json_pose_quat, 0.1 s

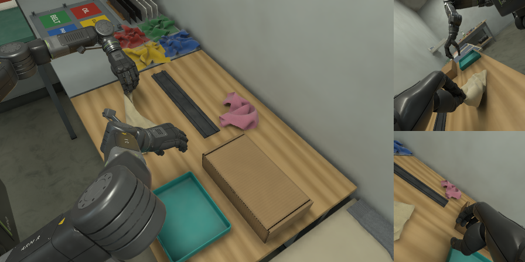R 509 -1 141, 19 10 -98, 98 6 19, 34, tips 14 23 124, 21 71 125, 4 71 125, -13 72 122, -28 74 110. L 523 336 108, 0 -40 -92, 1 92 -40, 0, tips 13 -48 123, 22 -51 126, 5 -53 127, -13 -47 122, -27 -49 109. Base. Camera 286 -503 841, 35 55 -76, 84 -54 0
{"right": {"position": [0.509, -0.001, 0.141], "rotation": [0.035, 0.677, 0.728, 0.101], "gripper": 0.034, "thumb": [0.014, 0.023, 0.124], "index": [0.021, 0.071, 0.125], "middle": [0.004, 0.071, 0.125], "ring": [-0.013, 0.072, 0.122], "little": [-0.028, 0.074, 0.110]}, "left": {"position": [0.523, 0.336, 0.108], "rotation": [0.001, 0.004, 0.979, -0.205], "gripper": 0.000, "thumb": [0.013, -0.048, 0.123], "index": [0.022, -0.051, 0.126], "middle": [0.005, -0.053, 0.127], "ring": [-0.013, -0.047, 0.122], "little": [-0.027, -0.049, 0.109]}, "base": [0.000, 0.000, 0.000]}

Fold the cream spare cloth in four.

{"right": {"position": [0.509, 0.008, 0.135], "rotation": [0.045, 0.674, 0.735, 0.067], "thumb": [0.015, 0.023, 0.124], "ring": [-0.013, 0.071, 0.122], "little": [-0.028, 0.073, 0.110]}, "left": {"position": [0.524, 0.355, 0.094], "rotation": [0.001, 0.001, 0.978, -0.209], "thumb": [0.019, -0.074, 0.108], "index": [0.019, -0.031, 0.116], "middle": [0.005, -0.040, 0.121]}}
